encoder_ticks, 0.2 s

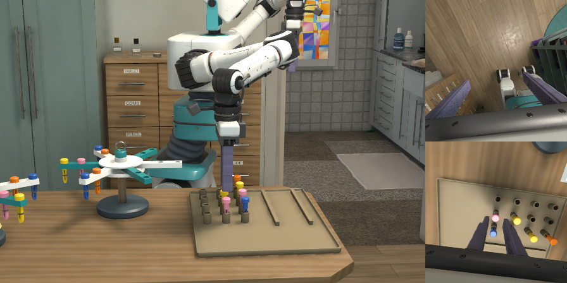R joints 108 17 93 99 74 79 51, 225 -629 108, -1 0 -100, -27 96 0, 33. L joints 139 48 -101 117 130 -98 69, 320 190 292, 0 0 -100, 0 -100 0, 128. Torso joints 355. Base. Camera 495 -2139 620, -19 95 -25, 98 20 0
3272,2240,3109,3172,2892,2948,2626,33,3628,2597,894,3380,3530,929,2829,128,355,0,0,2048

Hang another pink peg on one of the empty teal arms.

3265,2245,3119,3171,2900,2940,2622,33,3628,2596,894,3380,3530,929,2829,128,355,0,0,2048
